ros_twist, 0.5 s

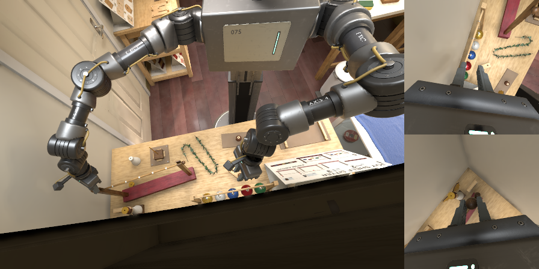R 663 -647 324, 39 -15 -91, -38 -92 -1, 24. L 568 -36 384, 28 -24 -93, -91 -37 -18, 26. Base. Camera 700 -60 1104, -36 -16 -92, -9 99 -14

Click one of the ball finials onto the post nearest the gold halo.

right_twist: {linear: {x: 0.000, y: 0.000, z: -0.022}, angular: {x: -0.01, y: 0.00, z: 0.00}}
right_gripper: {position: 0.000}
left_twist: {linear: {x: 0.000, y: 0.000, z: 0.000}, angular: {x: 0.00, y: 0.00, z: 0.00}}
left_gripper: {position: 0.026}
cmd_vel: {linear: {x: 0.000, y: 0.000}, angular: {z: 0.000}}
